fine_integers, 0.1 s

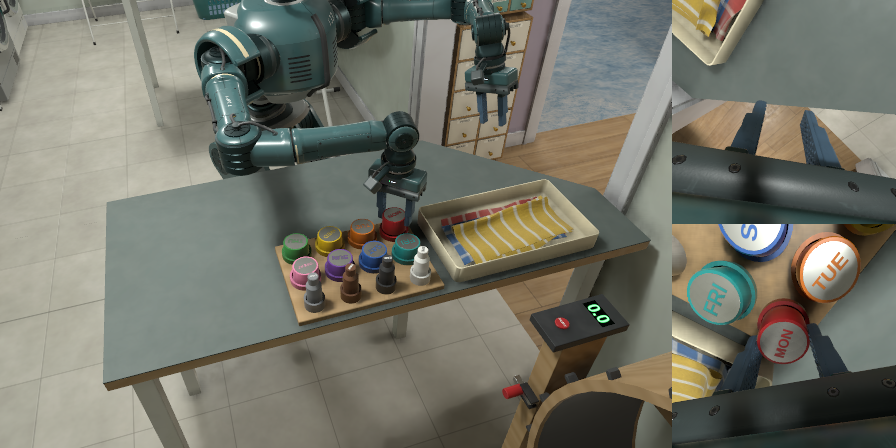R 519 -191 61, 1 -1 -100, -97 -23 -1, 50. L 544 159 144, 24 -1 -97, -97 5 -25, 39. Base. Camera 1006 -916 822, -50 55 -67, 75 66 -2
51864,-19055,6098,-24676,19442,-130,4960,54394,15856,14401,-20362,21472,-2672,3889,0,0,0

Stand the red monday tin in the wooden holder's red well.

51860,-19056,5783,-24671,19441,-139,4383,54402,15851,14406,-20363,21472,-2673,3889,3,12,-1
